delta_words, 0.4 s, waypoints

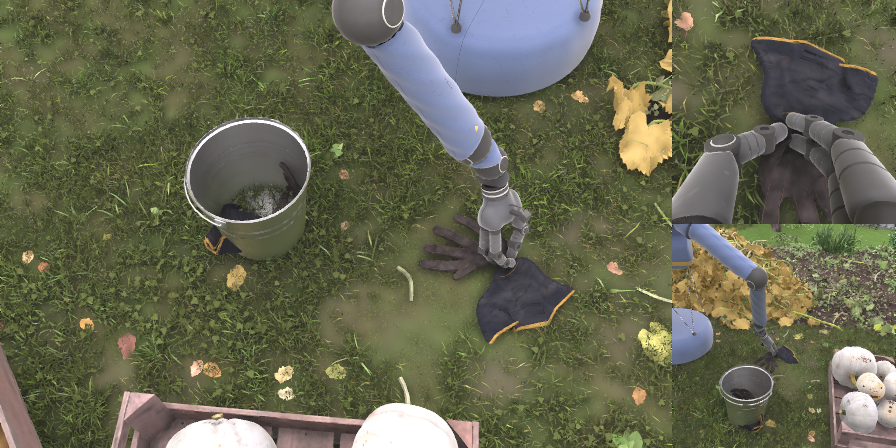R 300 1642 808, 23 88 -42, -77 -10 -63, 0, tips 0 -7 173, 15 12 176, -15 17 176. Camera 1680, -6 87 48, 100 6 0

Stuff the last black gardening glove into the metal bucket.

R left 8 up 47 near 3 tipnear 1 cw 5 tipright 2 open 1t500505499i500494498m500494499
